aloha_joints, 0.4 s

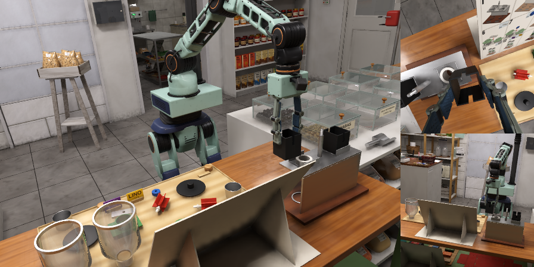R joints -14 46 -23 66 17 68 -3, 659 8 254, 5 -1 -100, -10 -99 1, 56. Torso joints 439. Base. Camera 1256 -618 647, -80 45 -41, 52 85 -8
[-0.236, 0.808, -0.400, 1.157, 0.299, 1.184, -0.045, 0.41, 0.439, 0.000, 0.000, 0.000]

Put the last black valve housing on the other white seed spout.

[-0.289, 0.858, -0.385, 1.059, 0.296, 1.201, -0.025, 0.34, 0.439, 0.000, 0.000, 0.000]
